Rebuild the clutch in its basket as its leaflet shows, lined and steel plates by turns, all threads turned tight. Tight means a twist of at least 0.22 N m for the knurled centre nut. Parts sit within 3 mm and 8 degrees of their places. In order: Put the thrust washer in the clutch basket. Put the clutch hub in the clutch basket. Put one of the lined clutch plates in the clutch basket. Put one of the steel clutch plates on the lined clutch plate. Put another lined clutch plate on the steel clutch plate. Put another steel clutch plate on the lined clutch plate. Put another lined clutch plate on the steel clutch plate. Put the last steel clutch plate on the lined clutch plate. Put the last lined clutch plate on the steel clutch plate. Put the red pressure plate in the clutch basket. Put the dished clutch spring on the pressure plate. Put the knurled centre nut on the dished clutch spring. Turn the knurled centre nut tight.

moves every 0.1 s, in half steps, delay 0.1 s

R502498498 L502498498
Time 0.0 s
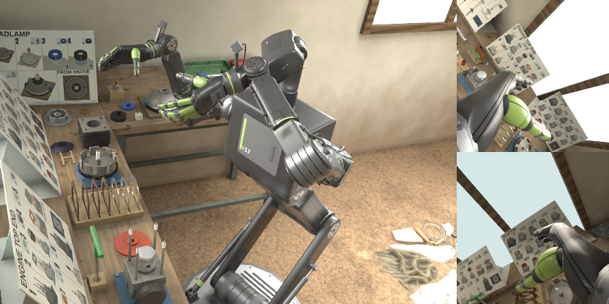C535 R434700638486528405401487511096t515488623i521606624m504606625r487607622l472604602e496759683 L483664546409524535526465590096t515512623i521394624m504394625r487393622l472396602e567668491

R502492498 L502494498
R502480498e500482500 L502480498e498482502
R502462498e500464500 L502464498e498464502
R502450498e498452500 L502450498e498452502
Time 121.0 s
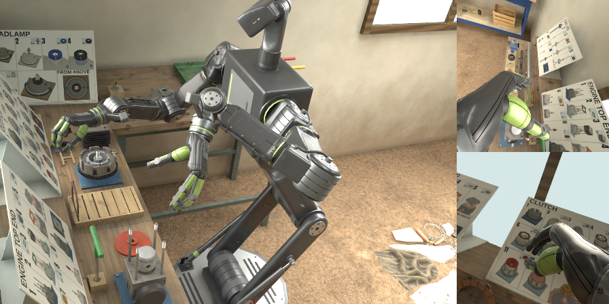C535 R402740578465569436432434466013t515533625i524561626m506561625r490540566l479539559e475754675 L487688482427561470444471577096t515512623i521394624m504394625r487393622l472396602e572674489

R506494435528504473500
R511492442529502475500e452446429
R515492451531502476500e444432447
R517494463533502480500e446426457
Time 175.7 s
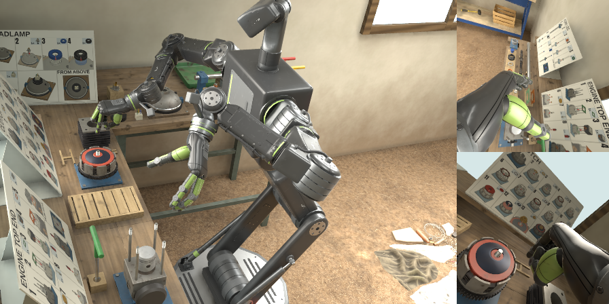C535 R418756631459590482420455460000t521544580i517548625m506544575r490540566l478539560e473713724 L487688482427561470444471578096t515512623i521394624m504394625r487393622l472396602e572675489

R442490554513498469500
R443492551512498467500
R443494551513498469500
R445496550513498469500
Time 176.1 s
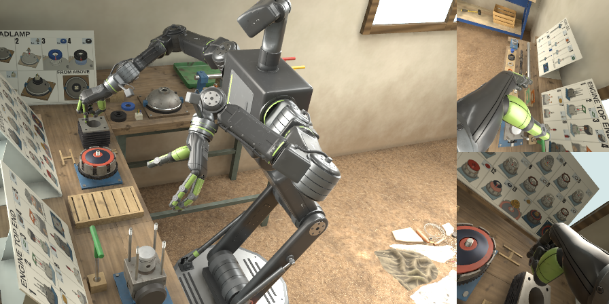C535 R405755642482598491413480455000t521544580i517548625m506544575r490540566l478539560e472705726 L487688482427561470444471578096t515512623i521394624m504394625r487393622l472396602e572675489

R455498542513498473500e477492481
R467498531510498481500e480494482
R485498517504498490500e490496491
R498498505
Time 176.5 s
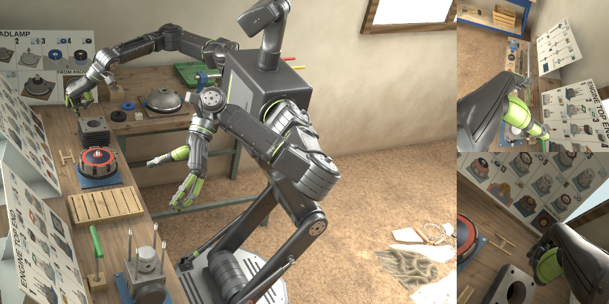C535 R396755650499600500412499453000t521544580i517548625m506544575r490540566l478539560e468703722 L487688482427561470444471578096t515512623i521394624m504394625r487393622l472396602e572675489

hold
hold
hold
hold
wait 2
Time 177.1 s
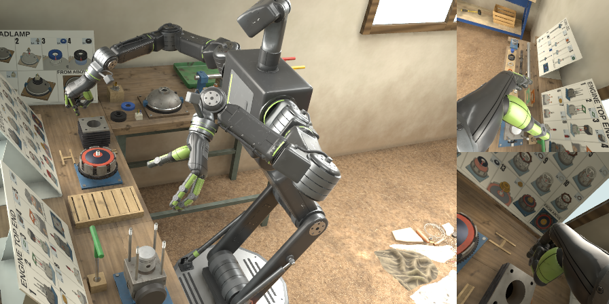C535 R396755651500600500412500452000t521544580i517548625m506544575r490540566l478539560e467703722 L487688482427561470444471577096t515512623i521394624m504394625r487393622l472396602e572675489

R502496499
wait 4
Re501518497
R502498499e502532495
R504500500502500499500e504536494
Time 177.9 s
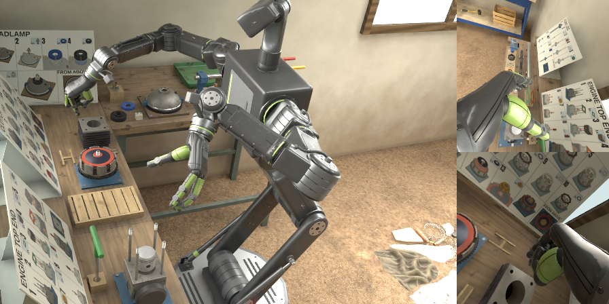C535 R396754650499600500412499452000t521544580i517548625m506544575r490540566l478539560e467704722 L487688482427561470444471578096t515512623i521394624m504394625r487393622l472396602e572675489

Re503534492
R502498499e506536493
Re504538490
R502498499e503540486
